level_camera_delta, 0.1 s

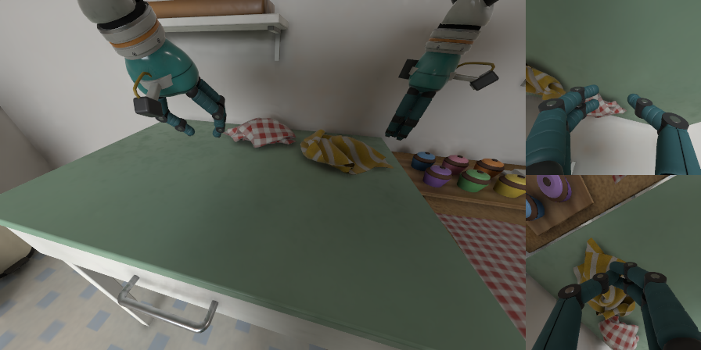R 297 149 373, -7 100 6, -60 1 -80, 0, tips 0 -1 140, 12 3 144, -12 2 145. L -118 123 330, 16 87 47, -99 14 9, 40, tips 0 29 146, 12 -28 147, -12 -28 147. Base. Head 0 36. Camera 1061, 0 58 81, 100 0 0

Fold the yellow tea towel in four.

R509513504500485497500t500502499i500498500m500498500 L500500500500500500499t500500500i500500500m500500500 B500500500
